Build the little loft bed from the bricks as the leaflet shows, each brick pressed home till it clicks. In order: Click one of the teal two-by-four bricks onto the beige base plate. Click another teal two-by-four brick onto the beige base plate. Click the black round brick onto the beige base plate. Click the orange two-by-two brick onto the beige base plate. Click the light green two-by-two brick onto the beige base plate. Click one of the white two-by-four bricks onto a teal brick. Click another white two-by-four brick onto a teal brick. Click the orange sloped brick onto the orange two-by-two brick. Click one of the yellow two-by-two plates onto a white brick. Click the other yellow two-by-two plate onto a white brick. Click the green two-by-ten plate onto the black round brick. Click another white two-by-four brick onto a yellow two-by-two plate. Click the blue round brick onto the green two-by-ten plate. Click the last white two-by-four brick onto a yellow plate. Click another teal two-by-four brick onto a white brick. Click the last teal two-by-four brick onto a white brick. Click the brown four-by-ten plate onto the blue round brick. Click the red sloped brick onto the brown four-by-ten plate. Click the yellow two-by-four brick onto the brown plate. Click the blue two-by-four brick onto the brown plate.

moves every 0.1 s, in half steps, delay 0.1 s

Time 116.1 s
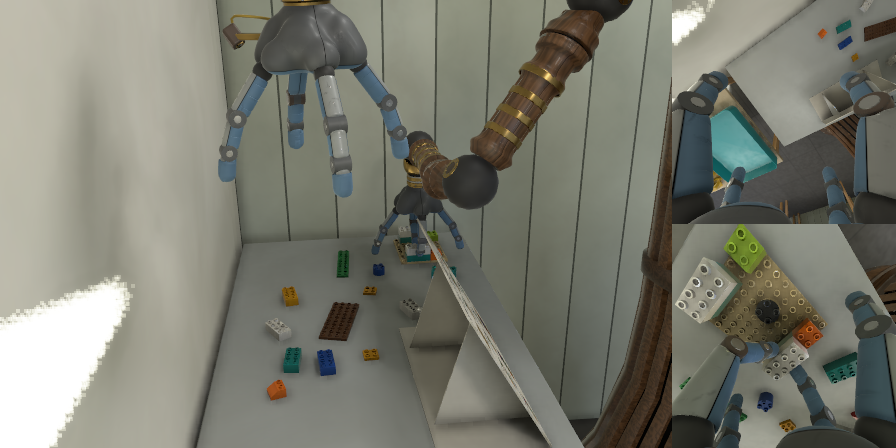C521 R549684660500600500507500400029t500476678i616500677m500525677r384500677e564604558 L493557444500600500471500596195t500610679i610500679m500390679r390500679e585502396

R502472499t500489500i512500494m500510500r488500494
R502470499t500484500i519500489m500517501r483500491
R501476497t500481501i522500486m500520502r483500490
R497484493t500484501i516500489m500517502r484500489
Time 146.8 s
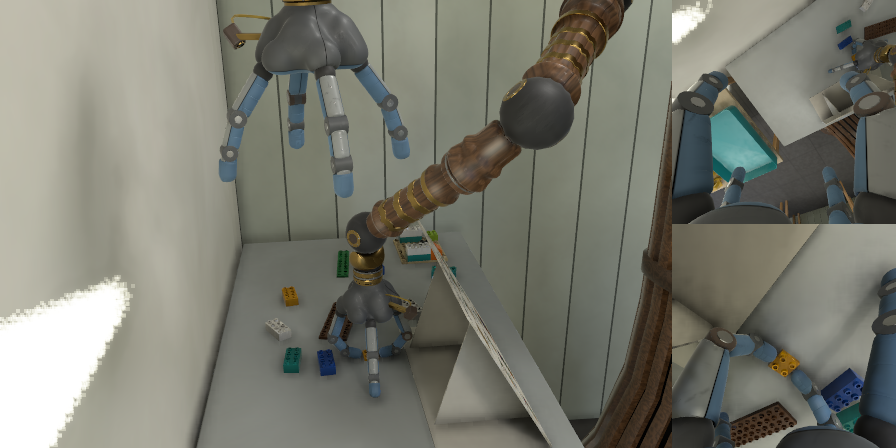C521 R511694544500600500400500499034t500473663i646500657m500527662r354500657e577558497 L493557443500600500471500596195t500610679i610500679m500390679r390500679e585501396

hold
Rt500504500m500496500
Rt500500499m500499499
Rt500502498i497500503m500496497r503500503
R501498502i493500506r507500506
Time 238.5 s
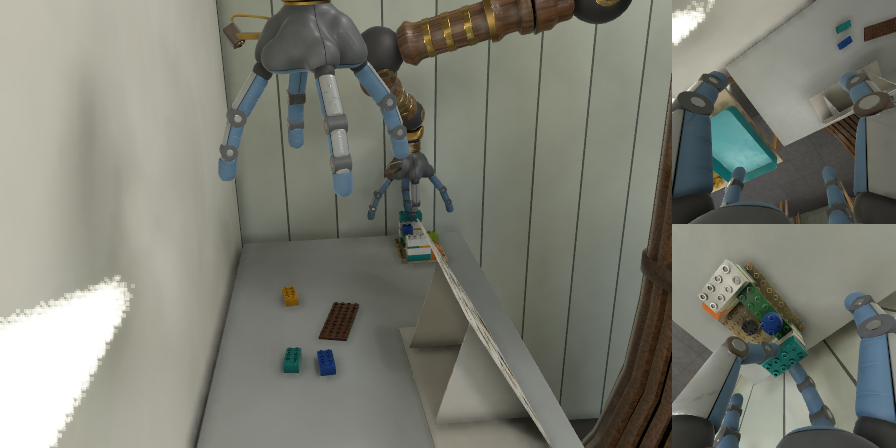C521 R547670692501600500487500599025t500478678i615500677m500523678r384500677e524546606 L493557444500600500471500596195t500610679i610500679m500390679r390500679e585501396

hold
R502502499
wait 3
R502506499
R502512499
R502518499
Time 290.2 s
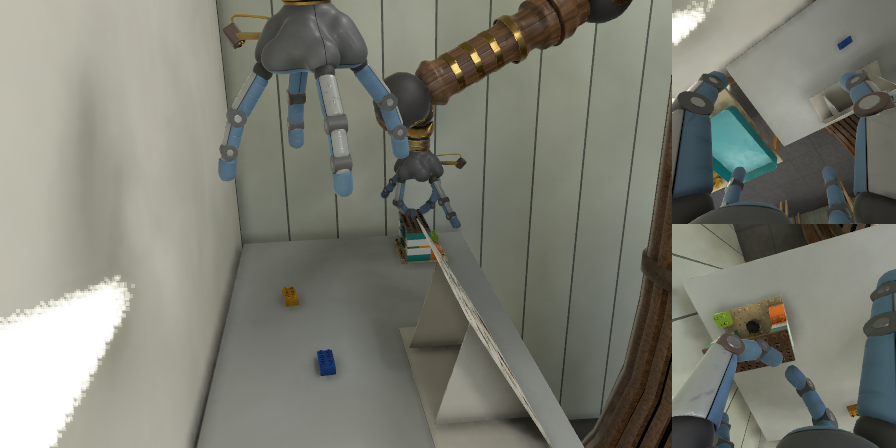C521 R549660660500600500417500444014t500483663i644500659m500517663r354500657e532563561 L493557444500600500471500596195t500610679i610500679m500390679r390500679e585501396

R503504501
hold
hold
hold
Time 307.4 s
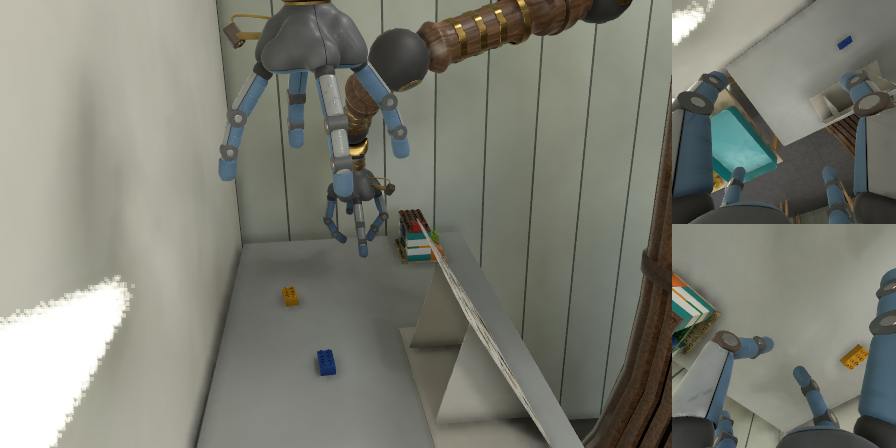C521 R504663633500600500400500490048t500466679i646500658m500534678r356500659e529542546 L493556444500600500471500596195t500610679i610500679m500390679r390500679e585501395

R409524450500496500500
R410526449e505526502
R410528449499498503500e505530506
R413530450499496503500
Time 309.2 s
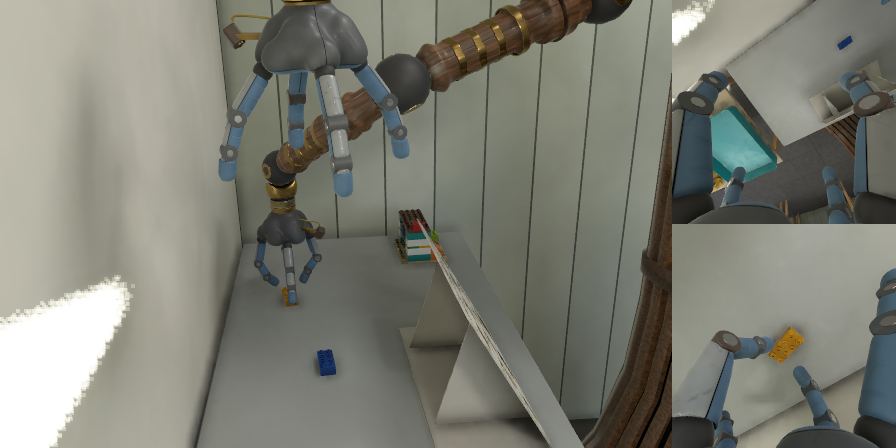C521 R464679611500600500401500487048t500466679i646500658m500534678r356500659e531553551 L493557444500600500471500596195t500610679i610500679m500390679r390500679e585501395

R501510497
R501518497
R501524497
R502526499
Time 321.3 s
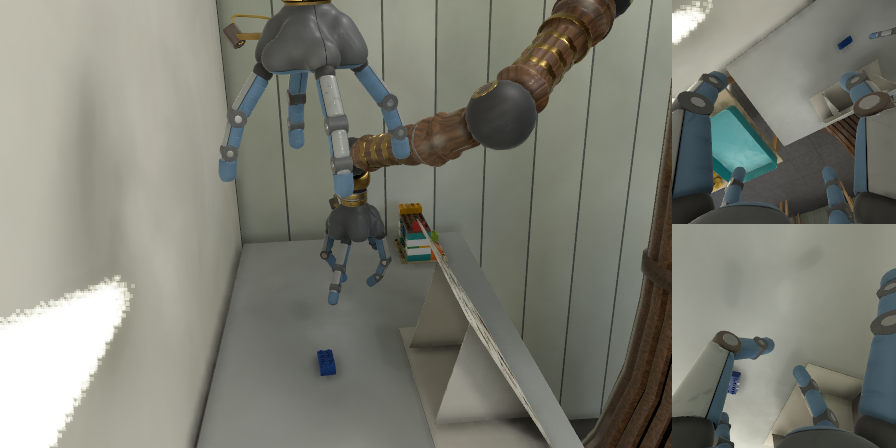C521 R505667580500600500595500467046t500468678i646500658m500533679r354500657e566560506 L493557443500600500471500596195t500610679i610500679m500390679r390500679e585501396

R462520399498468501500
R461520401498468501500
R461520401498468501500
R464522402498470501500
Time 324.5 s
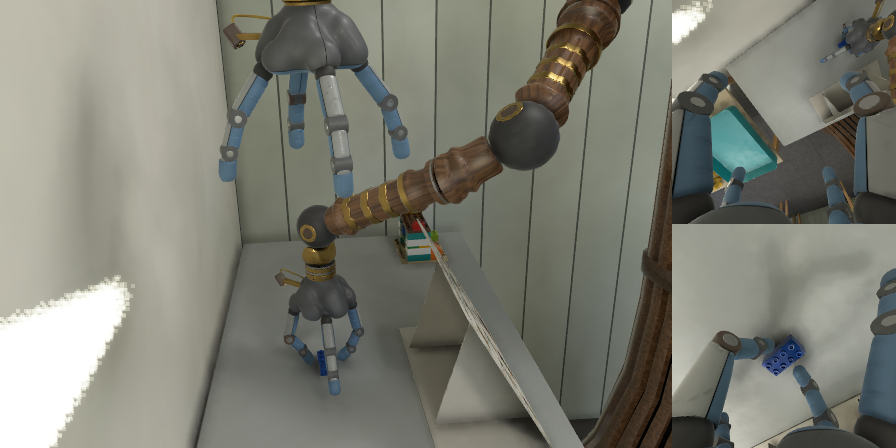C521 R488688536500600499599500514046t500468678i646500658m500533679r354500657e575568504 L493557443500600500471500596195t500610679i610500679m500390679r390500679e585501396

hold
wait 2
Rt500504501m500495500
R503500501
Rt500505500m500494500
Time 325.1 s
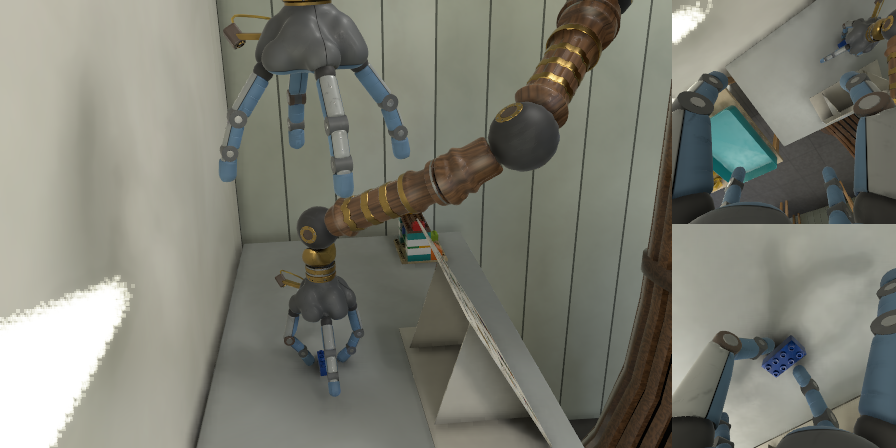C521 R488688536500600499599500514044t500468679i646500658m500532679r354500657e575568504 L493557443500600500471500596195t500610679i610500679m500390679r390500679e585501395

Rt500506500m500494500
Rt500506500m500494500
Rt500505500m500494500
Rt500501499m500498499
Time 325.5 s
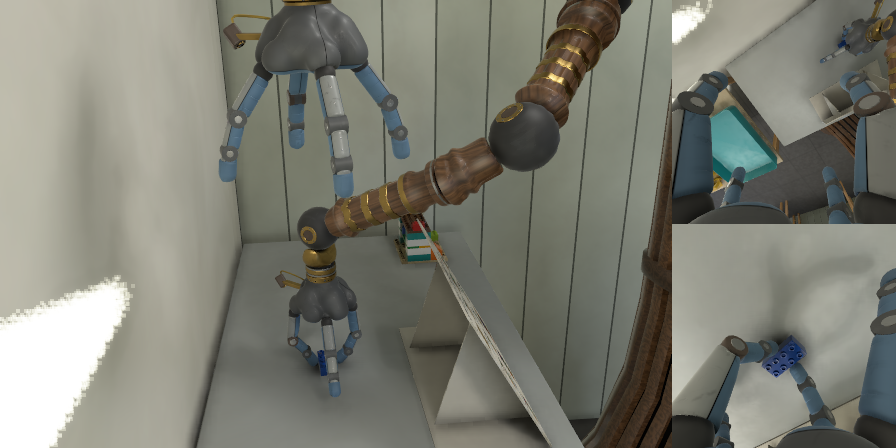C521 R488688536500600499599500514030t500476679i646500658m500525679r354500657e575568504 L493557443500600500471500596195t500610679i610500679m500390679r390500679e585501396

R502498504t500509495i497500503m500487493r503500503
R502490504t500516491i493500506m500477486r507500506
R501480502t500521488i493500506m500470481r508500506
R501470502i492500506r508500506
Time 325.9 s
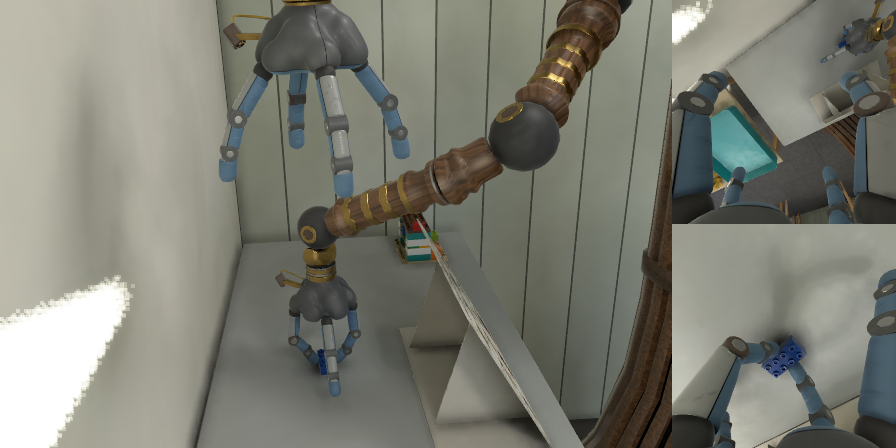C521 R488687536500600499599500514026t500477679i643500660m500523678r357500660e575568504 L493557443500600500471500596195t500610679i610500679m500390679r390500679e585501396

R502462504i492500506r508500506
R503466507i492500506r508500505
R506470517i492500505m499471482r508500505
R515464548i492500505r508500505e497496499
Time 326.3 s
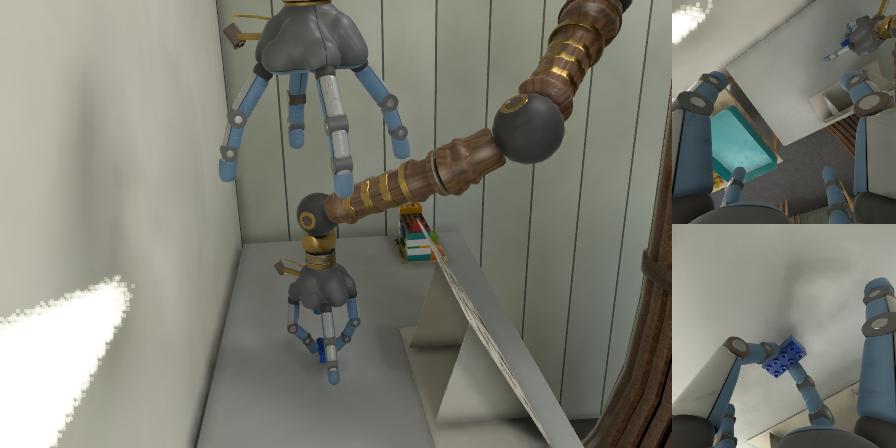C521 R488680537500600499599500514025t500478678i633500668m501522678r367500668e575564501 L493557443500600500471500596195t500610679i610500679m500390679r390500679e585501395

R524456581i493500504r508500505
R531456602i493500504r509500505
R535460609i494500503r508500504
R540464611i495500502m500471482r507500503
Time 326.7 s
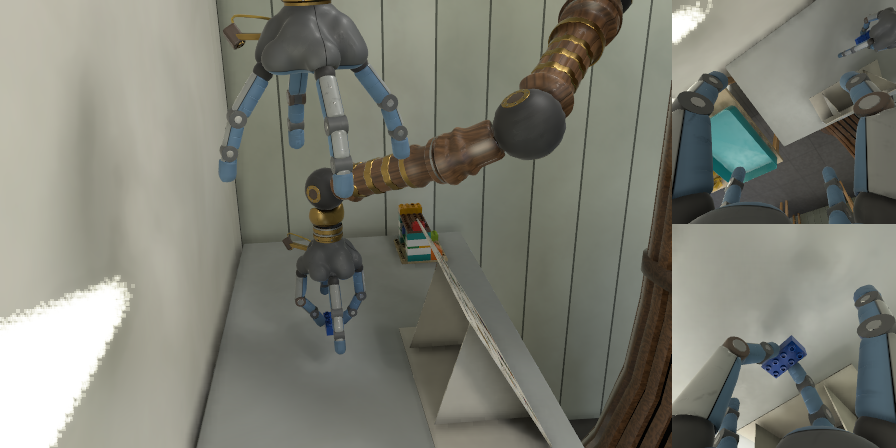C521 R493672552499600499599501514025t500478678i624500673m500522678r377500674e575562500 L493557443500600500471500596195t500610679i610500679m500390679r390500679e585501396

R540468611502502499500i496500502
R543472612502504499500i496500502
R545474612
R546476611499506498500e465518538
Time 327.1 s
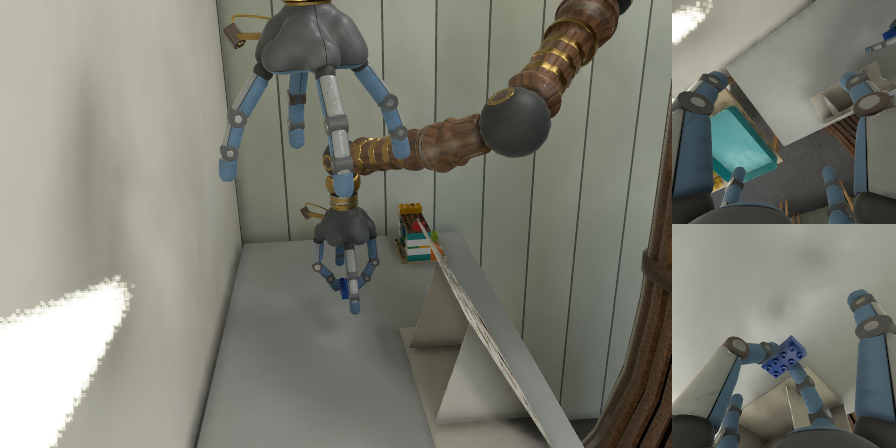C521 R501664576499600500599501512025t500478678i618500676m500522678r384500677e570562504 L493557443500600500471500596195t500610679i610500679m500390679r390500679e585501396

R549476612
R552478613502506499500
R553478610502508499500
R555480609500508500500
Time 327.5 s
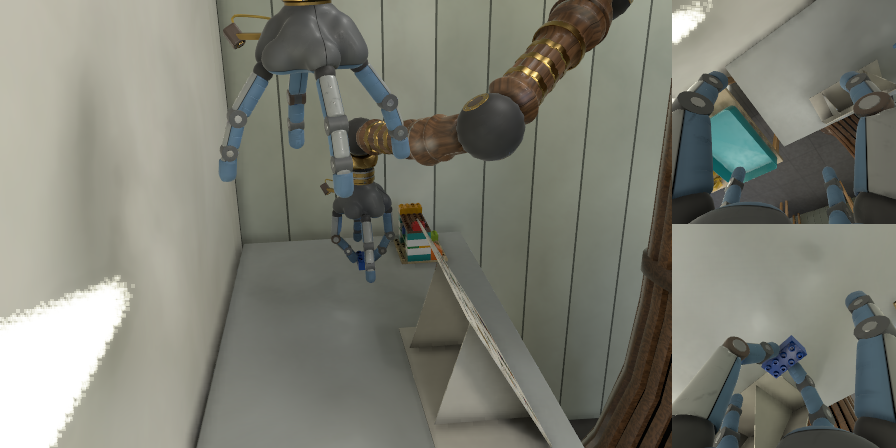C521 R512659600500600499600500509025t500478678i617500677m500522678r384500677e562566513 L493557443500600500471500596195t500610679i610500679m500390679r390500679e585501395

R555480609500508500500
R556482608502508499500
R555482607502506499500
R556484608
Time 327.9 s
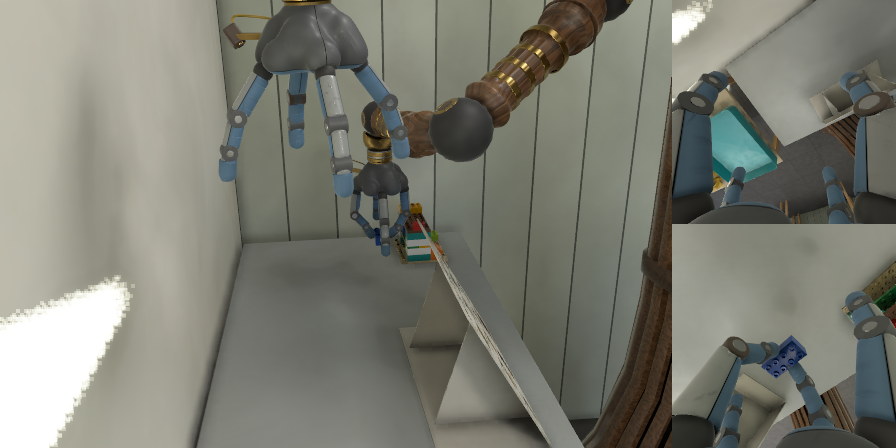C521 R523655624500600500600500503025t500478678i617500677m500522678r384500677e552570526 L493557443500600500471500596195t500610679i610500679m500390679r390500679e585501395

R555486609
R555488609
R555490609500498500500
R553496610500496500500
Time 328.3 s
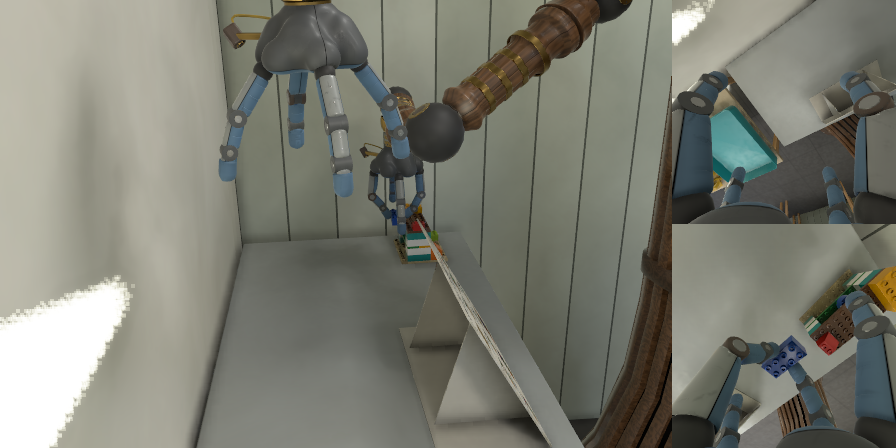C521 R535652648500600500600500501025t500478678i617500677m500522678r384500677e544575546 L493557443500600500471500596195t500610679i610500679m500390679r390500679e585501395

R549502607500494500500e488532603
R544512592502494499500
R534520568503496501500
R520520539
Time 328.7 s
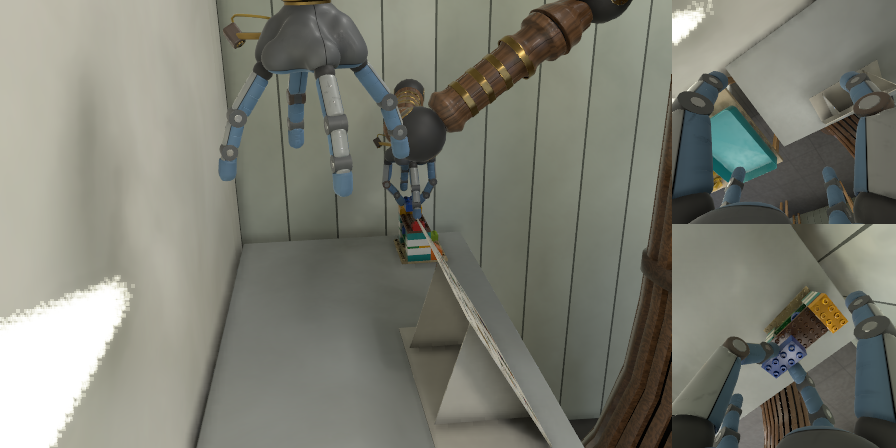C521 R546653671501600499600499506025t500478678i617500677m500522678r384500677e540582569 L493556444500600500471500596195t500610679i610500679m500390679r390500679e585501395

R509518516501498502500
R503518503
R502520499
R502518499502500499500
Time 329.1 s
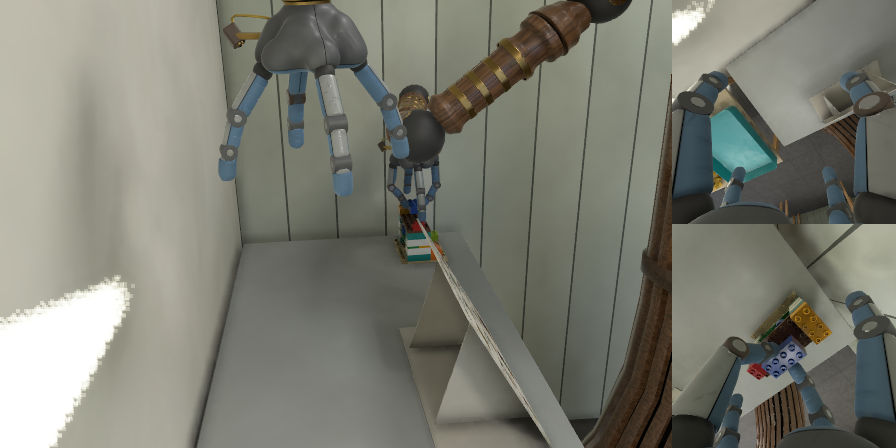C521 R548658677500600499600500507025t500478678i617500677m500522678r384500677e541584575 L493557444500600500471500596195t500610679i610500679m500390679r390500679e585501396

R502514499
R502508499
hold
R502500499
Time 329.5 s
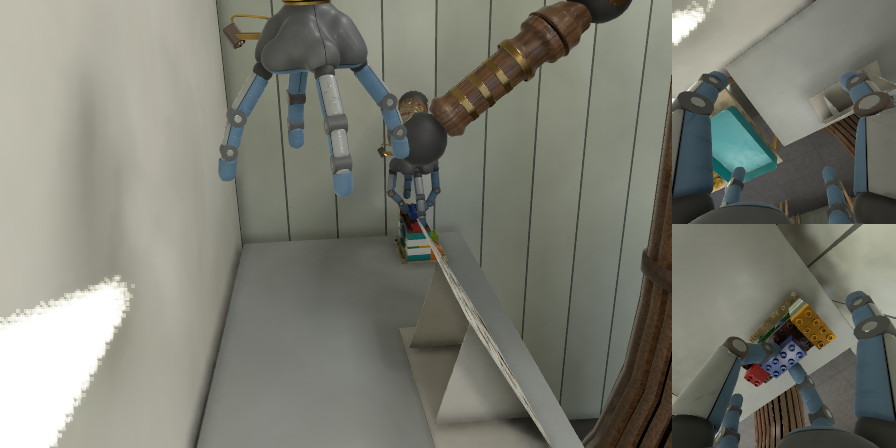C521 R548661677500600500600500507025t500478678i617500677m500522678r384500677e542586574 L493557444500600500471500596195t500610679i610500679m500390679r390500679e585501396

hold
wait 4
R503498497
hold
hold
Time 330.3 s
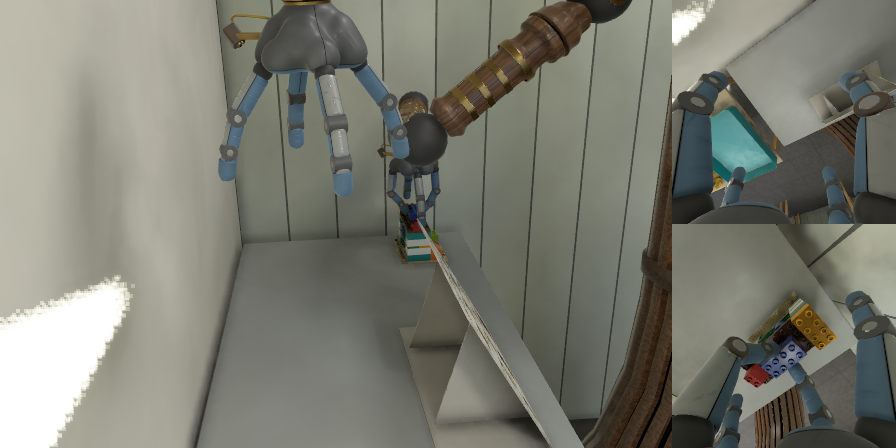C521 R548661677500600500600500507025t500478678i617500677m500522678r384500677e542586574 L493557444500600500471500596195t500610679i610500679m500390679r390500679e585501396

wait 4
R502500499
R503504497
R503506497
R502506499
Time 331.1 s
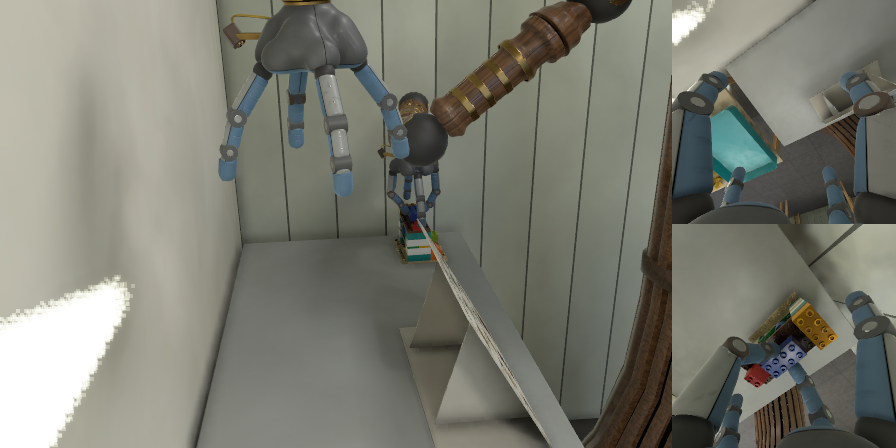C521 R548662676500600500600500507025t500478678i617500677m500522678r384500677e542586574 L493557444500600500471500596195t500610679i610500679m500390679r390500679e585501396

R503506501
R503506501
R502504499
hold
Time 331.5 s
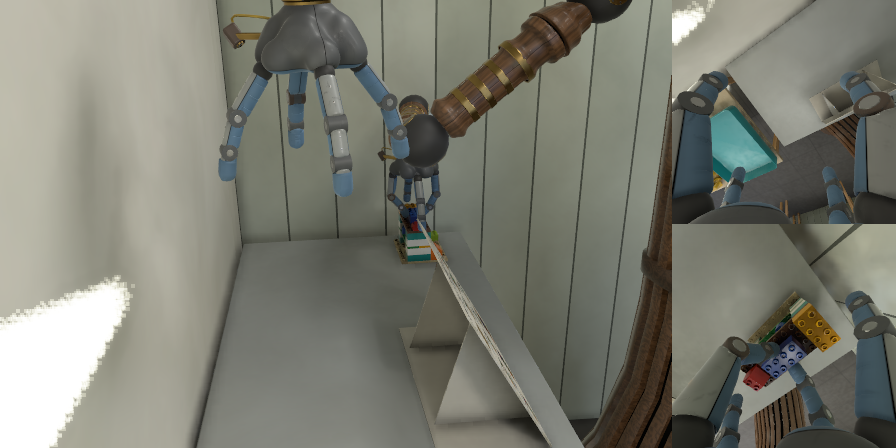C521 R548664676500600500600500507025t500478678i617500677m500522678r384500677e543586574 L493557444500600500471500596195t500610679i610500679m500390679r390500679e585501396

R504502498
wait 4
R502508499
R502514499
R504520498
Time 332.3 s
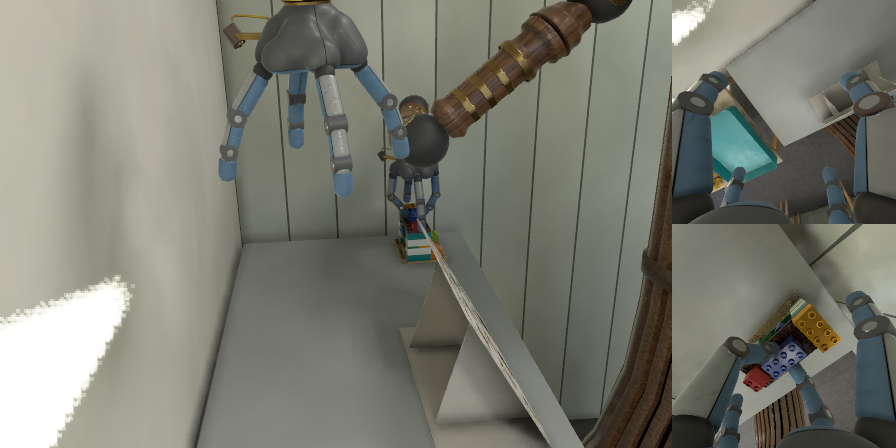C521 R548664676500600500600500507025t500478678i617500677m500522678r384500677e543586574 L493557444500600500471500596195t500610679i610500679m500390679r390500679e585501396

R504526498i499500500m500472483
R502530499
R504530500
R504530500
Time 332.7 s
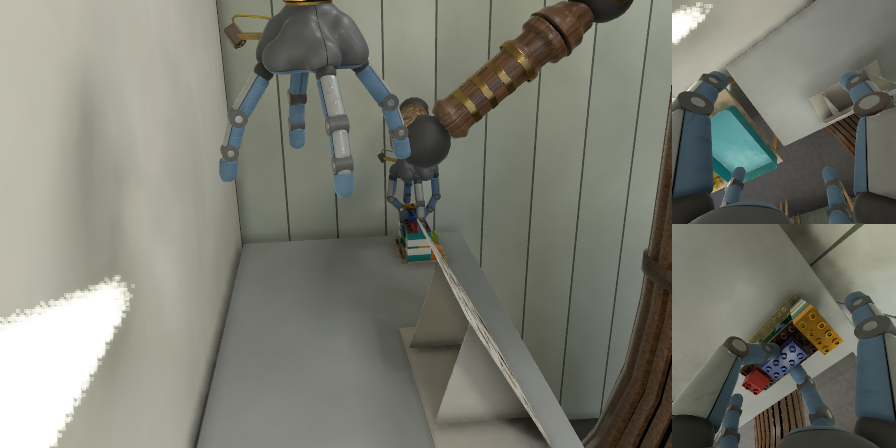C521 R548665676500600500600500507025t500479677i616500677m500523677r384500677e543587574 L493557443500600500471500596195t500610679i610500679m500390679r390500679e585501396

hold
hold
R504516500t500514493m500477488
R504502500t500505498m500492497
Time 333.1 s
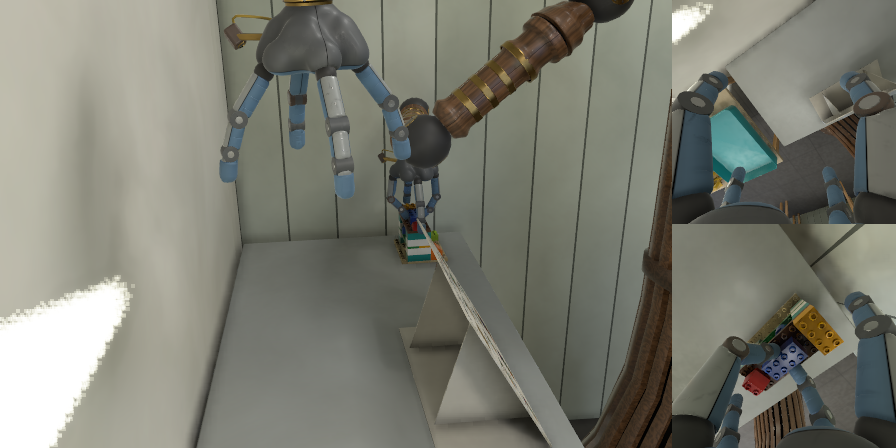C521 R548665676499600500600501507025t500479677i616500677m501523677r384500677e543587574 L493557443500600500471500596195t500610679i610500679m500390679r390500679e585502396

R504500500t500500499m500501500
R504500498t500499499
R504494498t500499499m500501499
R504484500t500498500m500502500
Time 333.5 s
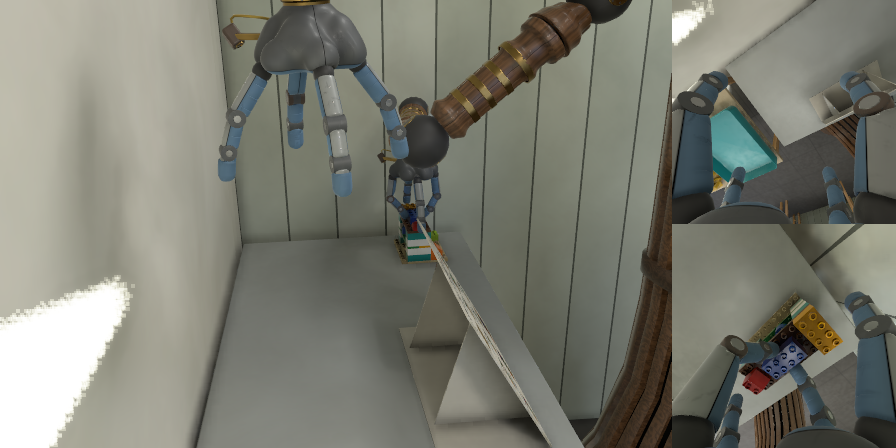C521 R548665676500600500600500507029t500476677i616500677m500525678r384500677e543587574 L493557444500600500471500596195t500610679i610500679m500390679r390500679e585501396

R504470500t500494500i506500497m500505500r495500497
R504460498t500487501i516500491m500512501r483500491
R507456492t500483501i520500488m500516501r479500488
R517452484t500482501i520500487m500519501r484500490
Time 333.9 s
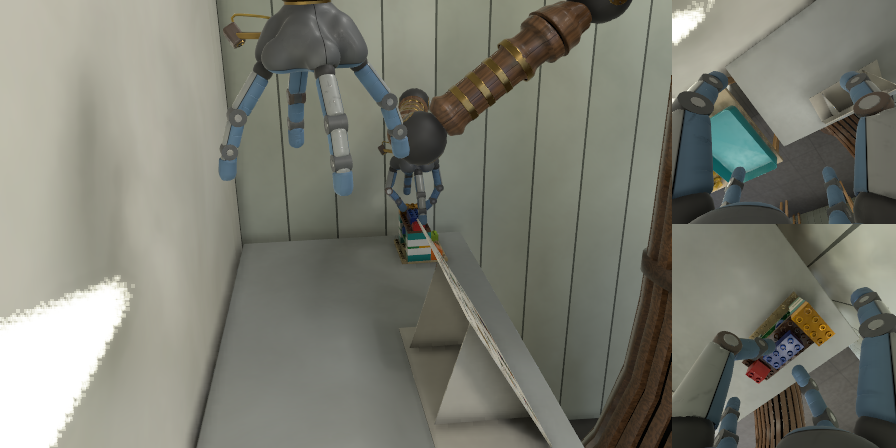C521 R549658676500600500600500507048t500466678i626500672m500533678r373500671e542585574 L493556444500600500471500596195t500610679i610500679m500390679r390500679e585501396

R536438468t500483501i515500490m500519501r487500490
R552428456500498500500t500488500i509500493r490500493
R565430450500496500500t500494500i505500496e490476465
R571440448497496499500r496500497e481462469
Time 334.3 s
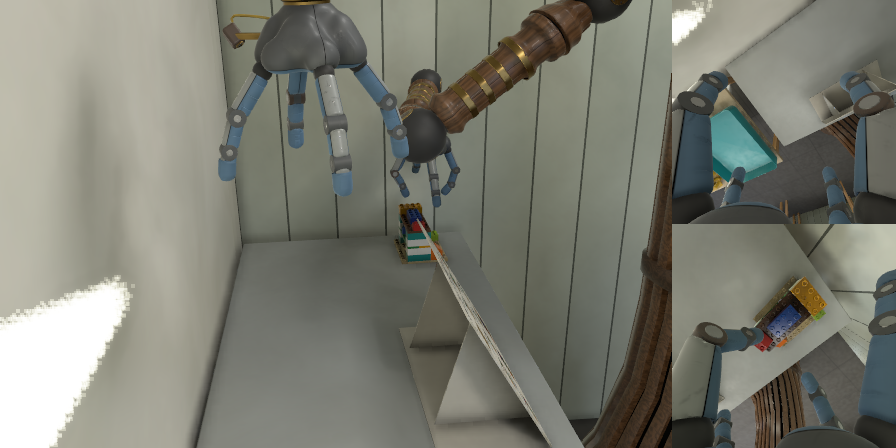C521 R557644669500600501600500508087t500446679i644500659m500553679r357500660e541582568 L493557444500600500471500596195t500610679i610500679m500390679r390500679e585501396

R561460450497496499500e490474469
R545482453e491472467
R531502457497502499500e486460465
R519512460499506498500e493466461
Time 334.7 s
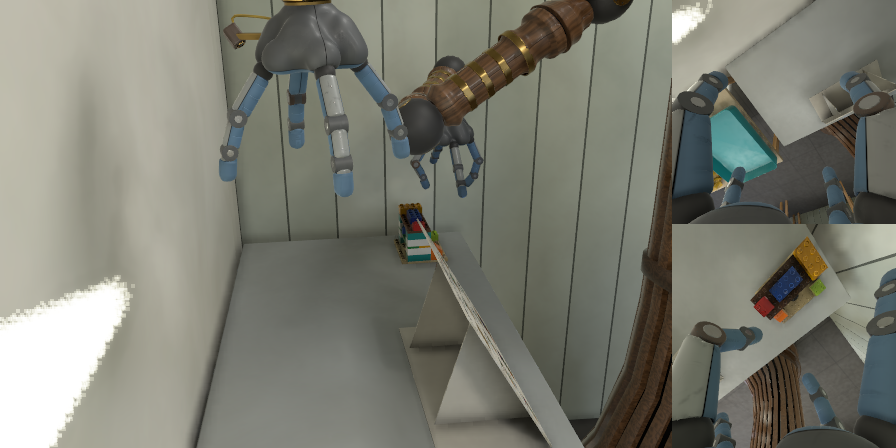C521 R569637658499600500599501510090t500446679i646500658m500555679r354500657e538576561 L493557444500600500471500596195t500610679i610500679m500390679r390500679e585502396

R511516471
R506514484499502498500
R503510492
R504506498
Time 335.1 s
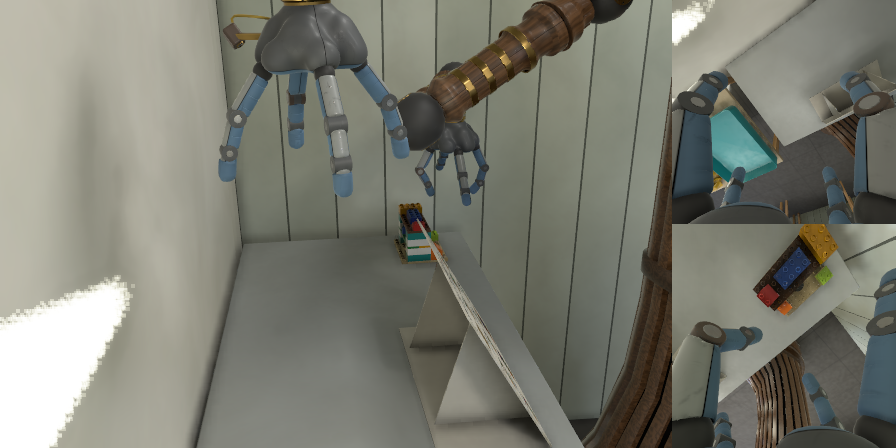C521 R570640653500600500600500508090t500446679i646500658m500555679r354500657e538572555 L493557443500600500471500596195t500610679i610500679m500390679r390500679e585501396

R503504501
hold
R502502499
R502500499
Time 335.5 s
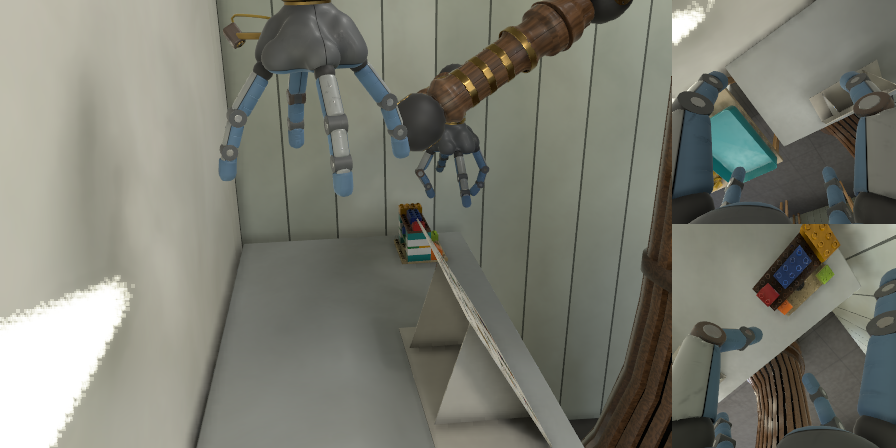C521 R570641653500600500600500508090t500446679i646500658m500555679r354500657e538572555 L493557444500600500471500596195t500610679i610500679m500390679r390500679e585501396

hold
hold
hold
hold
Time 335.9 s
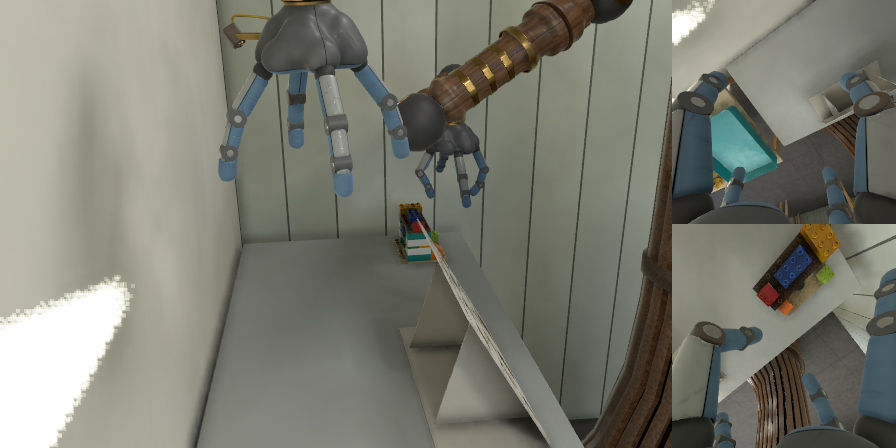C521 R570641652500600500600500508090t500446679i646500658m500555679r354500657e538572555 L493557444500600500471500596195t500610679i610500679m500390679r390500679e585501396

hold
R503500501
hold
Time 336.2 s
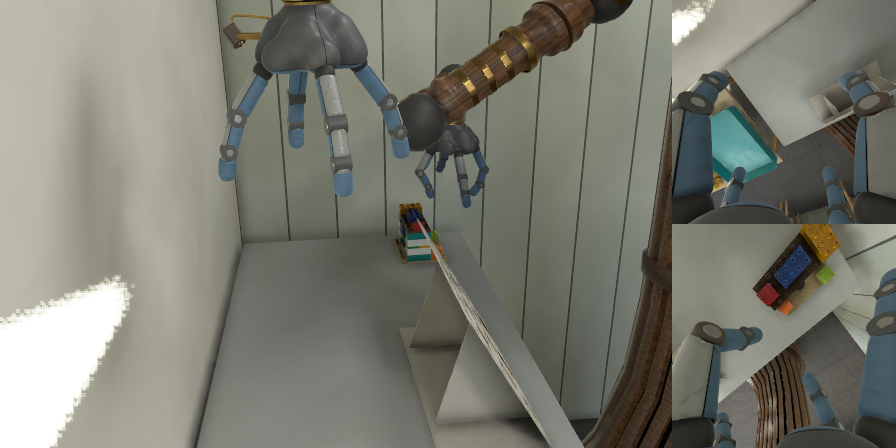C521 R570641652500600500600500508090t500446679i646500658m500555679r354500657e538572555 L493557444500600500471500596195t500610679i610500679m500390679r390500679e585501396

hold
hold
hold
hold
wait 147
done
